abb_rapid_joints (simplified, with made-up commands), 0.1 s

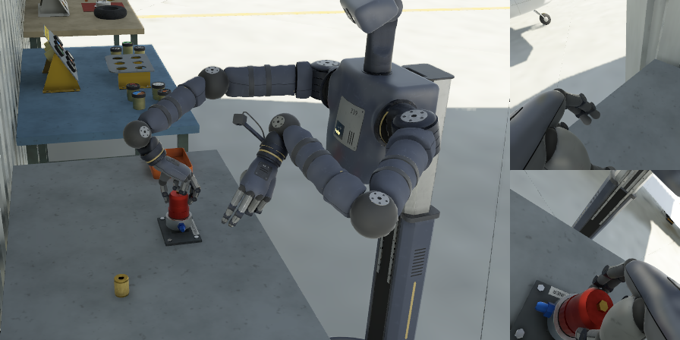R joints 88 22 -104 57 126 -100 -130, 541 -161 103, 1 1 -100, -96 29 0, 45, tips 16 18 124, 23 78 125, 6 78 125, -10 43 56, -22 42 51. L joints 75 44 -68 128 42 -116 134, 519 192 239, 40 -22 -89, -49 -87 0, 64, tips 15 -7 125, 24 -87 126, 6 -86 125, -10 -40 66, -21 -39 60. Torso joints 742. Base. Camera 1007 1441 962, -36 -83 -42, -92 38 4
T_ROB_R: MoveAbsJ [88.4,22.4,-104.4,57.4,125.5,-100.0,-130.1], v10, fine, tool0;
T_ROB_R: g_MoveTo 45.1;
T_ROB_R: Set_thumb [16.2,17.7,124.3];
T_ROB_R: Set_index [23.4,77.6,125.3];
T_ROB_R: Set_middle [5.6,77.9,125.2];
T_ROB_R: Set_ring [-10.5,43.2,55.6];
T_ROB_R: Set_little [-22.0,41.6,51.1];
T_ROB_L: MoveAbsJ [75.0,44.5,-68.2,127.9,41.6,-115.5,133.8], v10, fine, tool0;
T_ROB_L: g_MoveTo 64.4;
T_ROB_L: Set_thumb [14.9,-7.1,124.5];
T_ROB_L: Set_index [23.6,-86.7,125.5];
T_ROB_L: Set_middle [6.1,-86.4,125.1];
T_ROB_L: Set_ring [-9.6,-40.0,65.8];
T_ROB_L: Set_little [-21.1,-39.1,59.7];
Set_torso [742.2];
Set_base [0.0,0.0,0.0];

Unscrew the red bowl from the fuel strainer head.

T_ROB_R: MoveAbsJ [88.4,18.7,-105.4,55.4,121.5,-104.9,-140.3], v150, fine, tool0;
T_ROB_R: g_MoveTo 30.2;
T_ROB_R: Set_thumb [18.1,54.7,112.3];
T_ROB_R: Set_index [21.3,60.4,121.4];
T_ROB_R: Set_middle [6.6,61.0,120.2];
T_ROB_R: Set_ring [-10.7,43.6,55.3];
T_ROB_R: Set_little [-21.6,41.6,51.1];
T_ROB_L: MoveAbsJ [74.2,44.8,-68.8,128.2,40.7,-114.9,134.3], v40, fine, tool0;
T_ROB_L: g_MoveTo 64.5;
T_ROB_L: Set_thumb [15.2,-7.5,124.3];
T_ROB_L: Set_index [23.6,-86.9,125.5];
T_ROB_L: Set_middle [6.0,-86.8,125.7];
T_ROB_L: Set_ring [-9.7,-40.0,65.5];
T_ROB_L: Set_little [-20.9,-39.1,59.8];
Set_torso [749.6];
